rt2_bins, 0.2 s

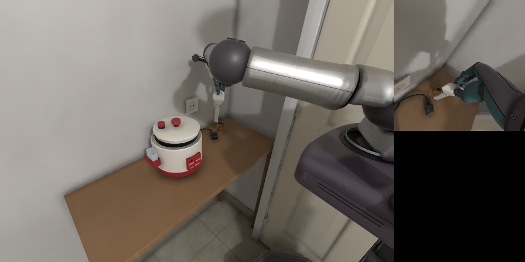R 695 -46 1059, 7 -2 -100, 41 -91 5, 0, tips 15 40 124, 24 54 126, 6 54 125, -10 41 57, -22 42 51. Camera -24 537 1401, 72 -45 -53, -54 -84 -1

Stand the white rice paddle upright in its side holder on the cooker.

0 109 157 138 131 119 116 254 128 128 128 128 128 128 128 128 128 128 130 127 128 128 128
